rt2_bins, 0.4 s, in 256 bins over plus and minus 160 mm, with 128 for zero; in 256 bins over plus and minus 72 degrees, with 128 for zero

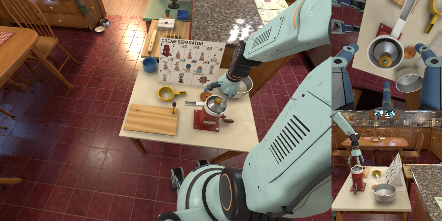R 349 -112 256, 0 2 -100, 93 -36 -1, 136, tips 0 -76 146, 66 38 146, -65 38 146. Base. Camera 35 198 795, 47 -7 -88, -15 -99 0

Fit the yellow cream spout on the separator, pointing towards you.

0 128 128 128 128 128 128 9 128 128 128 128 128 128 128 128 128 151 162 120
